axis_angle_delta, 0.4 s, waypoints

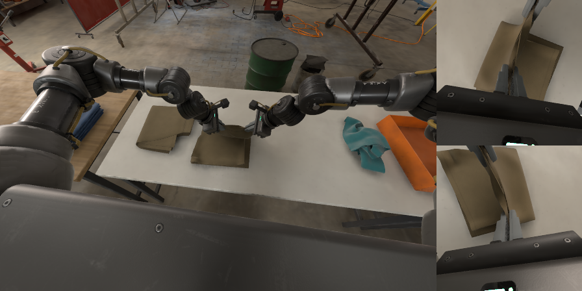R 535 -65 157, 28 47 -84, 96 -9 28, 4. L 528 50 158, 34 -44 -83, -94 -20 -27, 7. Base. Head 8 58. Camera 117 10 658, 53 7 -85, 14 -99 0

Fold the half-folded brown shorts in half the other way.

right position: 0.1 -0.1 -0.2; rotation: -0.76 0.46 -0.46 0.3; gripper: 0.2
left position: 0.2 0.1 -0.1; rotation: 0.89 0.37 0.28 0.4; gripper: 0.5
base: -6.7 0.0 0.0
